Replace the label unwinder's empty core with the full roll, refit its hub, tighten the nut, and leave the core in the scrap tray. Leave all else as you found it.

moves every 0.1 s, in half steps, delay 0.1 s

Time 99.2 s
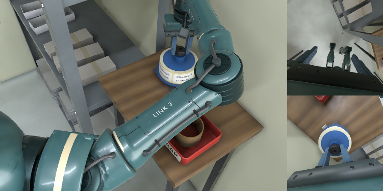C551 R526652417500600500400500497033e535599343 L390614400500600500599500485110e324571366

hold
hold
R500500500500494500510
R500500500500482500508
R500500500500442500500
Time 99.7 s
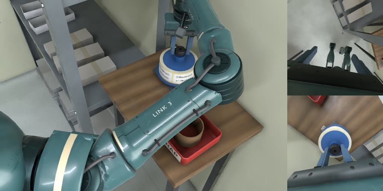C551 R526652417500600500400500499040e535598343 L390614400500600500599500485110e324571366

R500500500500402500500
R500500500500380500500
R500500500500376500500e503506499
R500500500500374500500
R500500500500374500500
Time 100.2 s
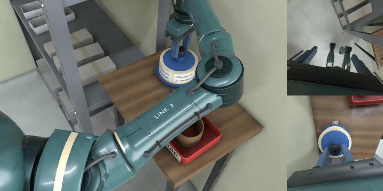C551 R526652417500600500439500421041e535600343 L390614400500600500599500485110e324571366

R500502500500374500500
R500500500500374500500e500504500
R500500500500376500500
R500500500500376500500
R500500500500378500500
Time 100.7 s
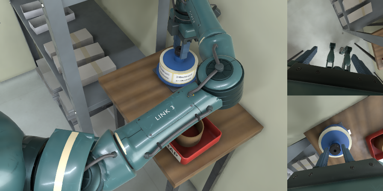C551 R526652417500600500545500411041e536602343 L390614400500600500599500485110e324572366

R500500500501390498460
R500500500501434498500e500496500
R500500500500490500500
R500500500500552500500
R500500500500598500500
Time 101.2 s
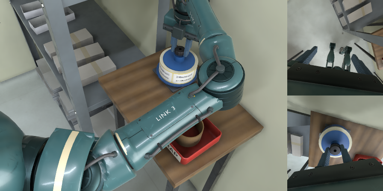C551 R526652417500600500585500448033e536603343 L390614400500600500599500485110e324571366

R500500500499620502500
R500500500499624502500
R500500500499622502500e496490502
R500500500500624500500
R500500500500624500500
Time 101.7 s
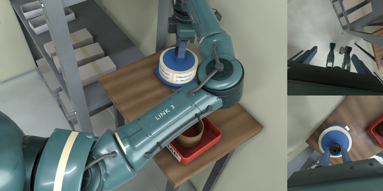C551 R526652418500600500497500400033e536602343 L390614400500600500599500485110e324571367

R500500500500622500500e497490498
R500500500500606500500
R500500500502588501500
R500500500502568501500
R500500500502554501500
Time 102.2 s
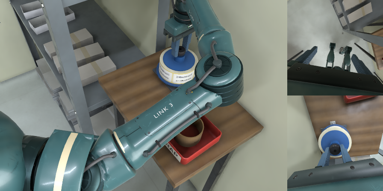C551 R526652418501600500418500443033e535600343 L390614400500600500599500485110e324571366

R500500500500532500500
hold
hold
R500500500500504500515
hold
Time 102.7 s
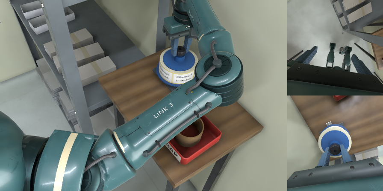C551 R526652418501600500409500458033e535600343 L390614400500600500599500485110e324571366

hold
hold
R500498500
R500488500
R500472500
